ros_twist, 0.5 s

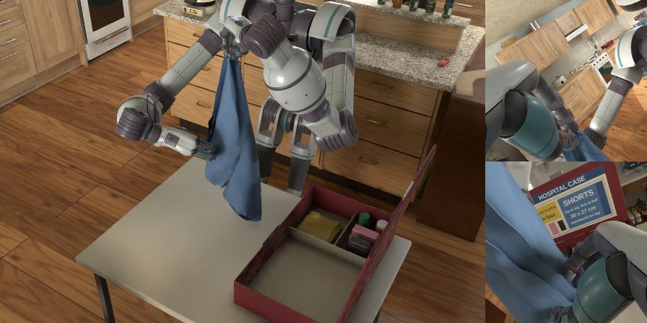R 614 37 373, -79 22 -57, 27 96 -1, 38, tips 22 29 153, 30 87 154, 6 87 154. L 553 94 691, -25 -44 -86, 43 75 -50, 0, tips 23 -46 153, 31 -63 155, 7 -60 153. Base. Camera 1746 852 1360, -68 -41 -60, -52 85 1

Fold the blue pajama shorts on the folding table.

right_twist: {linear: {x: -0.006, y: 0.000, z: -0.002}, angular: {x: 0.00, y: 0.00, z: 0.00}}
right_gripper: {position: 0.023}
right_thumb: {thumb_x: 0.000, thumb_y: 0.018, thumb_z: 0.000}
right_index: {index_x: 0.000, index_y: -0.017, index_z: 0.000}
right_middle: {middle_x: 0.000, middle_y: -0.018, middle_z: 0.000}
left_twist: {linear: {x: 0.000, y: 0.000, z: 0.000}, angular: {x: 0.00, y: 0.00, z: 0.00}}
left_gripper: {position: 0.000}
left_thumb: {thumb_x: 0.000, thumb_y: 0.000, thumb_z: 0.000}
left_index: {index_x: 0.000, index_y: 0.000, index_z: 0.000}
left_middle: {middle_x: 0.000, middle_y: 0.000, middle_z: 0.000}
cmd_vel: {linear: {x: 0.000, y: 0.000}, angular: {z: 0.000}}
